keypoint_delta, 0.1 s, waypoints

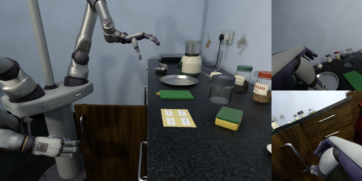R -296 455 577, 40 53 75, 89 -2 -46, 40, tips 17 24 137, 25 80 138, 6 80 138, -14 80 134. L 71 88 895, 60 73 -33, -79 61 -8, 106, tips 17 12 136, 28 -115 137, 6 -116 138, -18 -116 134. Camera 1129, -1 34 94, 100 2 0

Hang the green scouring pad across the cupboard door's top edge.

R501500501503500498495500502t500500500i500500500m500500500r500500500 L513513462503510541495502485
